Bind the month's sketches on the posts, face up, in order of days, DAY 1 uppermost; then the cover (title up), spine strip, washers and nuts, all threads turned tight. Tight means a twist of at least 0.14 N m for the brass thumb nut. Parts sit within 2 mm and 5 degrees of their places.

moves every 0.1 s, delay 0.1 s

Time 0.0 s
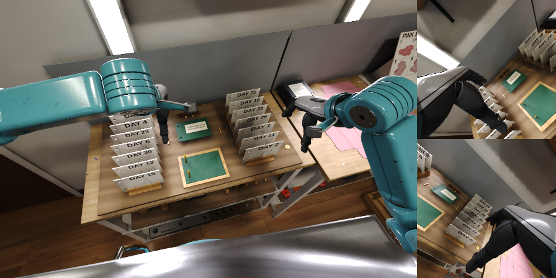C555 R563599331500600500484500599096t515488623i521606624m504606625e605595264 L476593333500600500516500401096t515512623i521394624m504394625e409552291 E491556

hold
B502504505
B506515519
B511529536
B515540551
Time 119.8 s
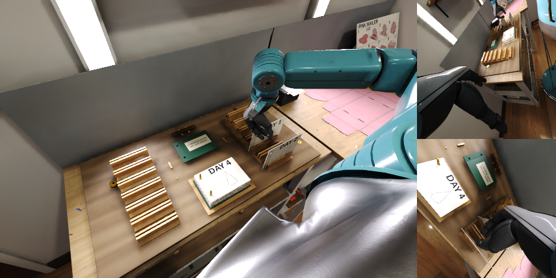C547 R550601352551583478453549574014t515532625i522561626m504561625e603538327 L393580233500600500469500405096t515512623i521394624m504394625e404532142 E458548

R539505505518503520500
R535510504517503518500e530519422 Le499500500
R529515503515503516500e516520432
R519520502512503512500
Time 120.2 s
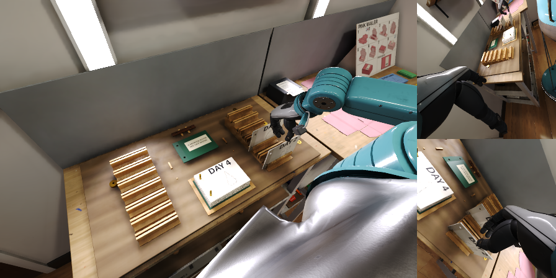C547 R565605355525597499447514584014t515532625i522561626m504561625e622545295 L393580233500600500469500405096t515512623i521394624m504394625e404532143 E458548

R511522500508502508500
R505518500504501504500
R502512500
R500506500
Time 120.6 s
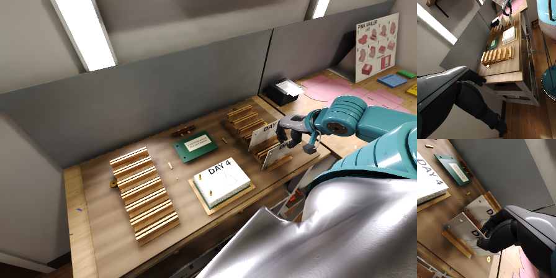C547 R569614356515598509448500586014t515532625i522561626m504561625e624551280 L393581233500600500469500405096t515512623i521394624m504394625e404532143 E458548

hold
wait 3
Rt501510499i500495500m500494500
hold
Rt501511498i500494499m500494499
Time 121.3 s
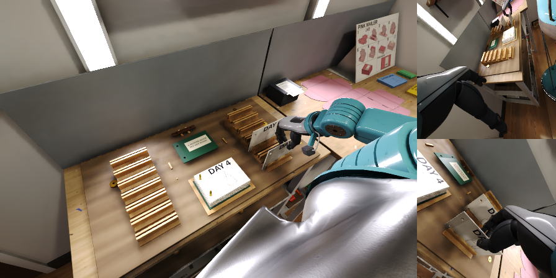C547 R569615356515598509449500586012t516534624i522560626m504560625e624552280 L393581233500600500469500405096t515512623i521394624m504394625e404532143 E458548

Ri499494498m500495498
Rt501508498i499494498m500493497
Rt501511496i499491496m501492496
Rt501515494i499491496m501492496
Rt501517493i499491496m501492495
Rt501517493
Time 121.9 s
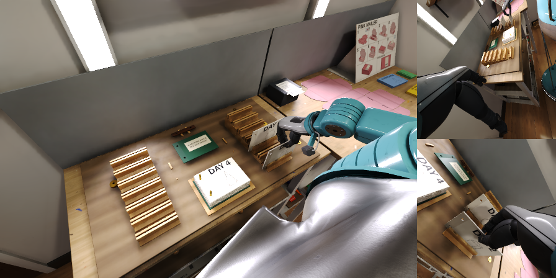C547 R569615356515598509448500586000t516541624i521554625m505554624e624552280 L393581233500600500469500405096t515512623i521394624m504394625e404532143 E458548

Rt501518492i500492497m500491495
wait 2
R500494500
R499486500
R496472501497501498500e502490508
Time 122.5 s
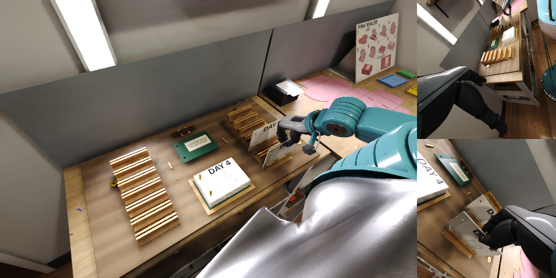C547 R569613356515599509448500586000t516542623i522555625m504554624e624551280 L393581233500600500469500405096t515512623i521394624m504394625e404532143 E458548

R492459502493501496500e500486522
R485451502488500493500e496483539 Le500500501
R479451499484500490500e489482556
R466467494481500488500e478481570 Le501497500
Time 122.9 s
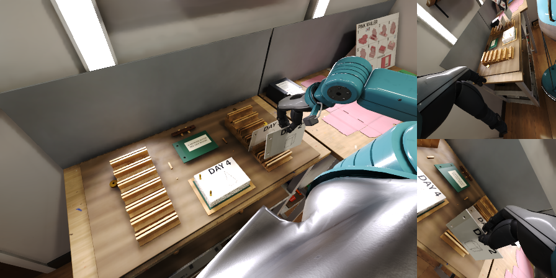C547 R564595356522597496449515585000t517542623i522555625m504554624e623545289 L393580233500600500469500405096t515512623i521394624m504394625e404532143 E458548

R454486490479500488500e465482580
R445503487477500487500
R440512485477500486500
R440517483477500486500
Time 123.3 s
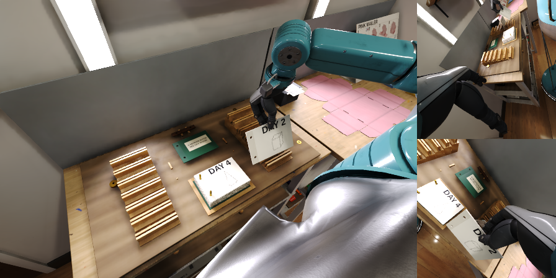C547 R545590350540585467455550574000t517542623i522555625m504554624e609538321 L393580233500600500469500405096t515512623i521394624m504394625e404532142 E458548

R444519485477500487500
R452522490476500489500
R461527495476500490500
R467530499475500490500
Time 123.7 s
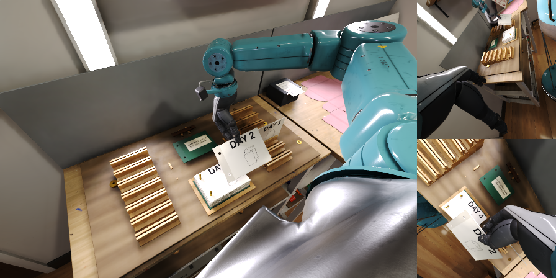C547 R523598343554559440468580551000t517542623i522555625m504554624e578536344 L393580233500600500469500405096t515512623i521394624m504394625e404532143 E458548

R471531500475500491500
R476531501477501491500
R482529501480501491500
R489522501485500492500
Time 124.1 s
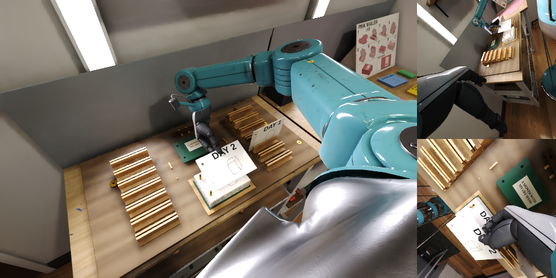C547 R512610343560525424482597518000t517542623i522555625m504554624e551546348 L393580233500600500469500405096t515512623i521394624m504394625e404532143 E458548

R495514500491500495500
R499507500497500497500
hold
hold
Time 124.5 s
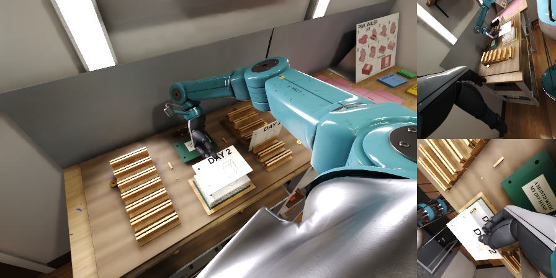C547 R509614342562511422489599506000t517542623i522555625m504554624e538554346 L393580233500600500469500405096t515512623i521394624m504394625e404532143 E458548

hold
hold
R500502500500500499500
R501505500501499498500
R501507500502499497500
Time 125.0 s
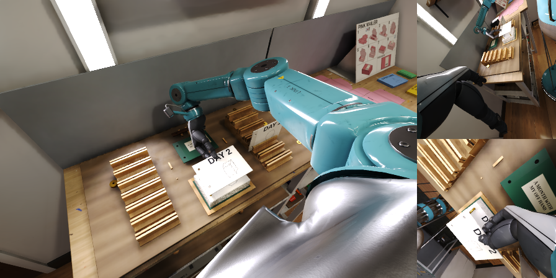C547 R510615342562511422490599507000t517542623i522555625m504554624e538554346 L393580233500600500469500405096t515512623i521394624m504394625e404532143 E458548

R500508500502499496500e491501498
R500508500502500497500
R500507500
R500506500502500499500
